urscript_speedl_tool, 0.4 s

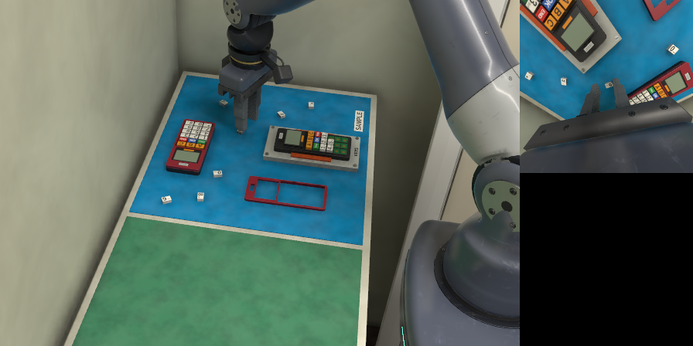R 11 737 978, 1 100 1, -54 1 -84, 26. Base. Camera 772, 3 66 75, 100 -5 0

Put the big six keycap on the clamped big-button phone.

speedl(in_tool([-0.018, 0.006, 0.011, -0.02, 0.00, -0.13]), a=5)
rq_move(194)
set_base([0.000, 0.000, 0.000])
